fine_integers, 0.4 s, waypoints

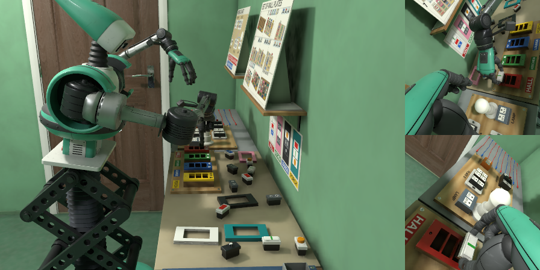R 413 213 81, -2 1 -100, -1 100 1, 25, tips 15 18 124, 15 72 125, 7 45 63, -10 42 56, -22 41 51. L 320 369 302, 2 0 -100, -71 70 -1, 96, tips 15 12 123, 21 -106 124, 4 -106 125, -13 -107 122, -28 -104 102. Base. Camera 369 -1270 546, 3 96 -29, 100 -3 0
41293,21325,8147,157,-31261,-165,2511,1467,1839,12415,1498,7240,12525,667,4459,6296,-1008,4188,5639,-2172,4144,5129,32019,36922,30229,-12030,28803,-57,9600,1505,1202,12308,2109,-10567,12423,398,-10621,12530,-1253,-10690,12154,-2813,-10439,10221,0,0,0

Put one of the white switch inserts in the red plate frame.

41343,21236,7985,95,-31308,-191,999,1525,3019,12221,1630,6054,12310,668,4461,6287,-1055,4141,5689,-2119,4101,5160,31994,36887,30227,-12031,28801,-53,9600,1505,1202,12307,2109,-10567,12423,398,-10620,12530,-1253,-10690,12154,-2813,-10439,10221,11,-2,1
